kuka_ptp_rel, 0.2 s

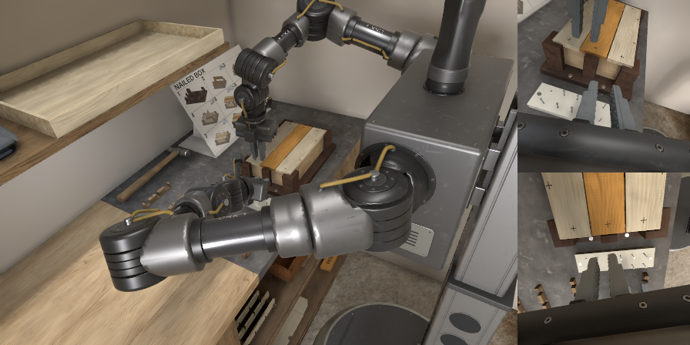R joints 108 3 -111 94 -71 16 80, 512 -45 944, 1 -3 -100, -99 -16 -1, 14. L joints 83 40 -113 119 -7 -6 -107, 460 24 912, 15 -86 -48, -99 -17 0, 18. Torso joints 705. Base. Camera -36 672 1589, 48 -62 -62, -83 -56 -9

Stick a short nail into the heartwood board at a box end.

R: PTP_REL {A1 -2.50, A2 -3.82, A3 -0.66, A4 -3.41, A5 0.70, A6 -1.19, A7 0.71}
L: PTP_REL {A1 -0.04, A2 4.38, A3 -0.41, A4 1.91, A5 -0.48, A6 1.87, A7 -1.93}
